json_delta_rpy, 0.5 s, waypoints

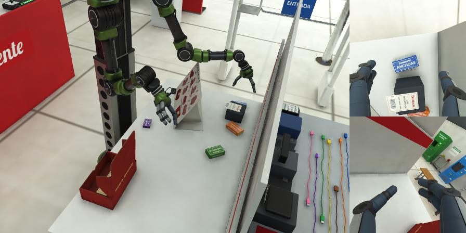R 583 -332 412, 80 -46 -39, -17 -79 59, 43, tips 0 -31 145, 12 30 147, -12 29 147. L 577 520 149, 4 10 -99, 100 4 4, 126, tips 0 76 145, 12 -73 146, -12 -74 147. Base. Camera 1139 -1123 1261, -43 63 -65, 80 60 6

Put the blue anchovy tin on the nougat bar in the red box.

{"right": {"position": {"x": 0.1, "y": 0.0, "z": 0.0}, "rotation": {"roll": 0.1, "pitch": 0.0, "yaw": 0.0}, "grip": 0.35, "thumb": {"thumb_x": 0.0, "thumb_y": 0.4, "thumb_z": -0.4}, "index": {"index_x": 0.0, "index_y": -0.1, "index_z": 0.1}, "middle": {"middle_x": 0.0, "middle_y": 0.3, "middle_z": 0.1}}, "left": {"position": {"x": 1.0, "y": -20.7, "z": -88.3}, "rotation": {"roll": -17.6, "pitch": 1.9, "yaw": 21.1}, "thumb": {"thumb_x": 0.0, "thumb_y": -0.1, "thumb_z": 0.0}, "index": {"index_x": 0.0, "index_y": 0.5, "index_z": 0.7}, "middle": {"middle_x": 0.0, "middle_y": 0.1, "middle_z": 0.1}}, "base": {"forward": 0.1, "left": 0.1, "turn_left": 0.0}}
